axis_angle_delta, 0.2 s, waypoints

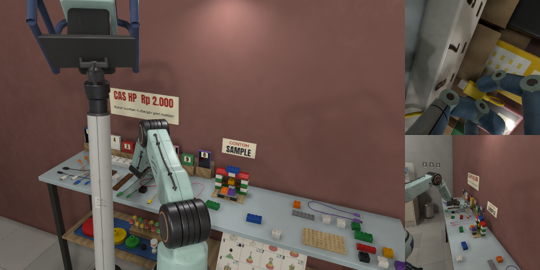R 699 279 59, 93 -12 -34, 32 -19 93, 24, tips 0 27 97, 15 6 131, -15 6 131. Base. Camera -654 -125 829, 91 12 -39, 14 -99 4

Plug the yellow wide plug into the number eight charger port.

position: -0.2 0.1 -0.5; rotation: -0.07 -0.97 -0.22 4.6; gripper: 0.9; thumb: 0.0 0.0 0.0; index: -0.8 0.0 -0.4; middle: 0.8 0.0 -0.4
base: 0.0 0.0 0.0
